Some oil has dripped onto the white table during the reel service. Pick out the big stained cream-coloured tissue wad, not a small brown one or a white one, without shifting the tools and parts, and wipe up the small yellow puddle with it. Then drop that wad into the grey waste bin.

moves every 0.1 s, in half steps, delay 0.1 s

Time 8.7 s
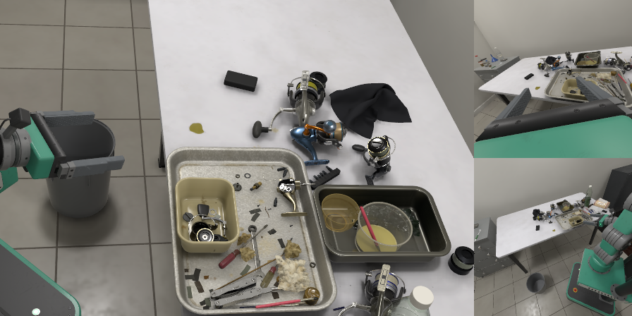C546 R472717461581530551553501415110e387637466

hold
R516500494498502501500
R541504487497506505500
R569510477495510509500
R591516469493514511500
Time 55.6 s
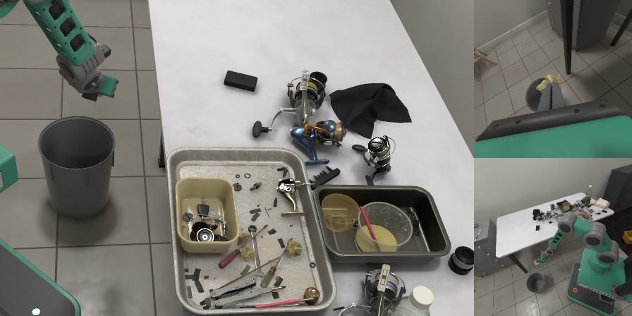C546 R452813601511574566598503480002e427676524

R457594548506480498500
R457592548506482498500
R455594550506480498500
R457592548507480499500
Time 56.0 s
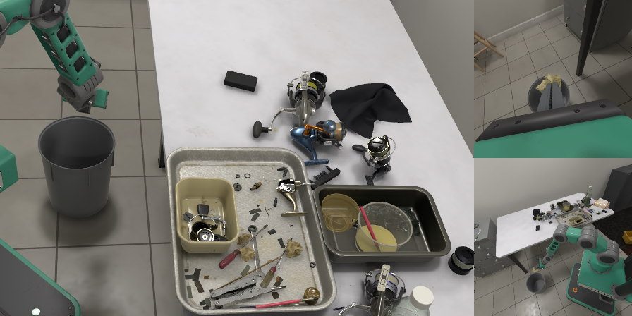C546 R442833612503572570600502494002e429696533

R456596547507480499500
R457592546506482498500
R459592544506482498500
R465580542506484498500
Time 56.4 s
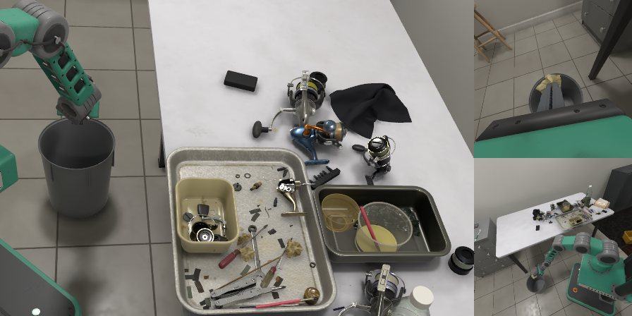C546 R433852622493569572600501508002e426719538

R473562530506488498500
R482538520504492499500
R494518508
hold
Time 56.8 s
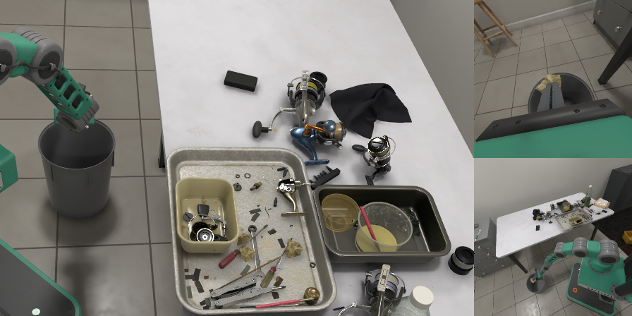C546 R427864627488567573599500516002e423737537

hold
hold
hold
hold
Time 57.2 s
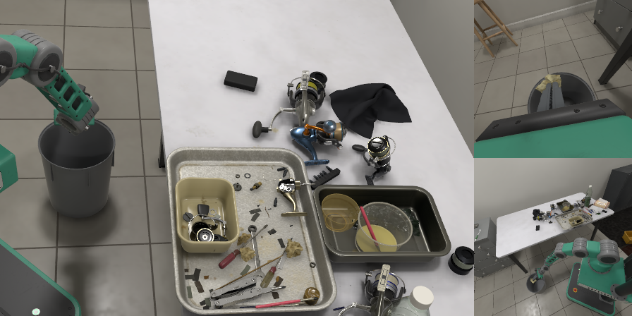C546 R428864627488567573599500516002e423738537

R500500500500500500540
R500500500500500500540
R500500500500500500540
R500500500500500500540
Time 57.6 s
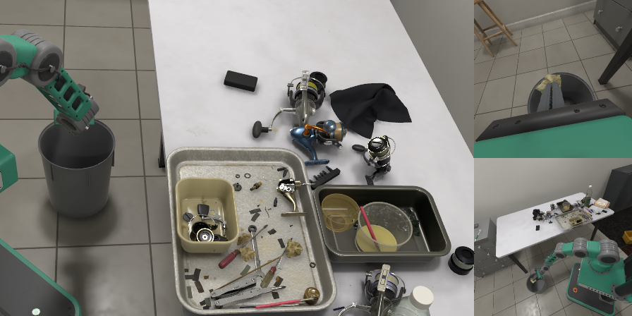C546 R428864627488567573599500516005e423738537

R500500500500500500540
R500500500500500500540
R500500500500500500533
hold
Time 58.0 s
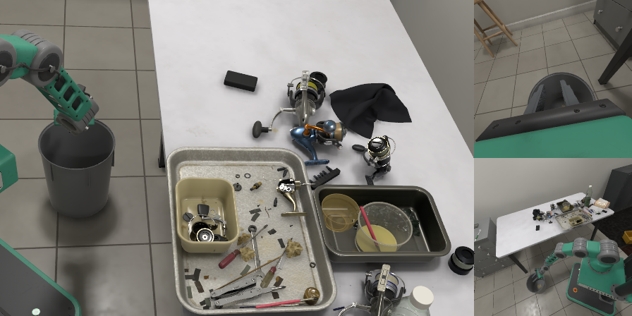C546 R428864627488567573599500516040e423738537

hold
hold
hold
hold
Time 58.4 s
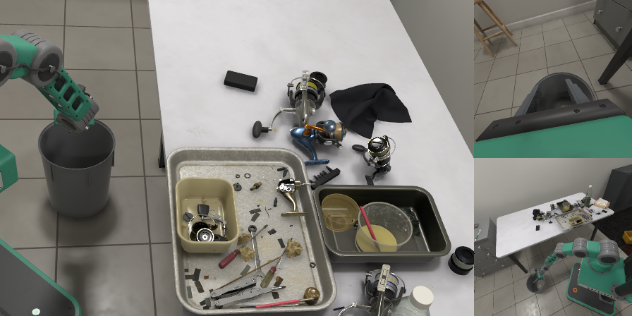C546 R428864627488567573599500516060e423738537

R500496500
R502486496
R503470487
R504444476
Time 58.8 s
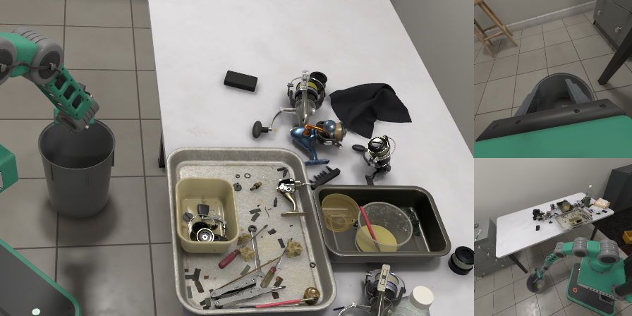C546 R428862627488567573599500516060e423737537

R505420468
R506408464
R505414462
R504432471
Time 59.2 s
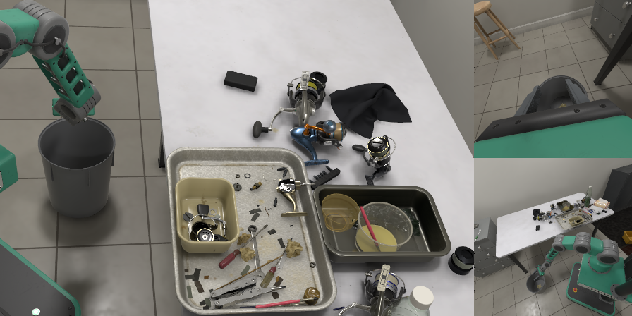C546 R429846620489567574599500516060e427719537

R503456482
R501480492
R500492497
hold
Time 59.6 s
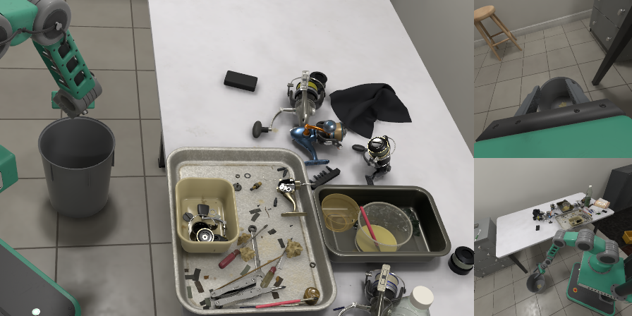C546 R430838616488567573599500516060e428708535

hold
hold
hold
hold
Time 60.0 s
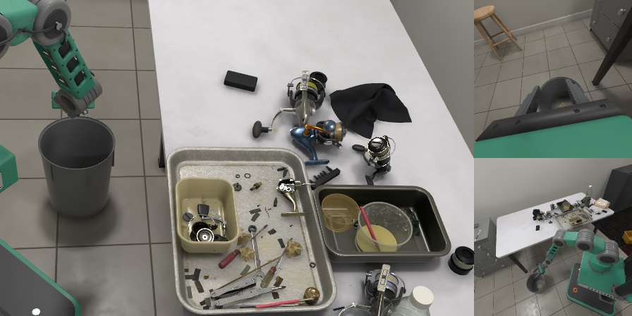C546 R429838616488567573599500516060e428708535

hold
hold
hold
hold
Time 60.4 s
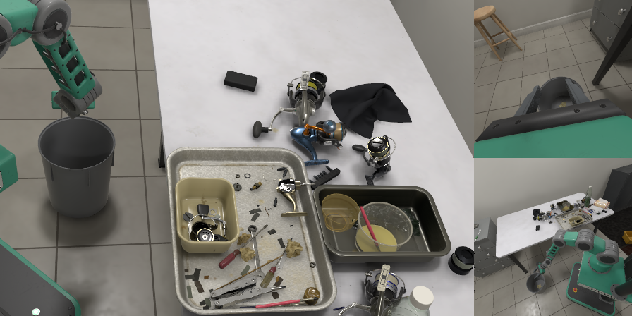C546 R429838616488567573599500516060e428708535

hold
hold
hold
hold
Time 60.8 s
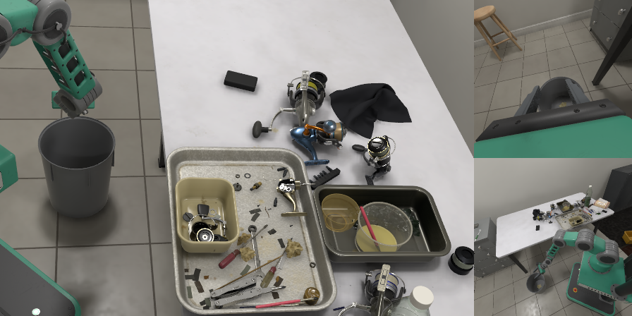C546 R429838616488567573599500516060e428708535

hold
hold
hold
hold
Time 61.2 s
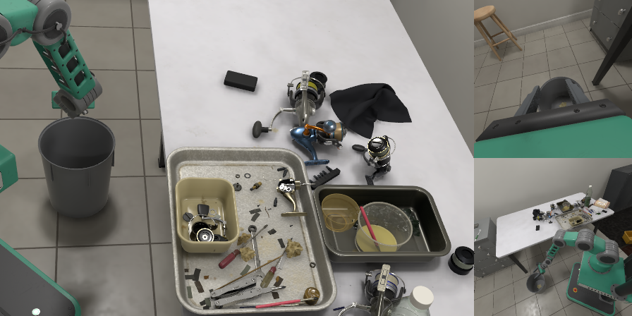C546 R429838616488567573599500516060e428708535

done
